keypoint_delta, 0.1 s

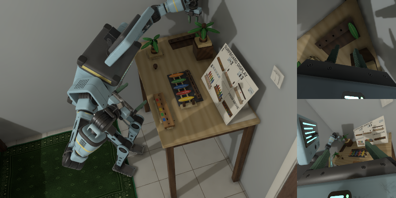R -158 943 885, 64 7 76, 69 39 -61, 110. L 214 1211 1829, 0 100 -1, 86 -1 -51, 44. Base. Camera 1379, -7 74 67, 99 10 0

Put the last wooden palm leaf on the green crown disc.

R500500500500500500500500500 L513519502509500525492500471 B500500500
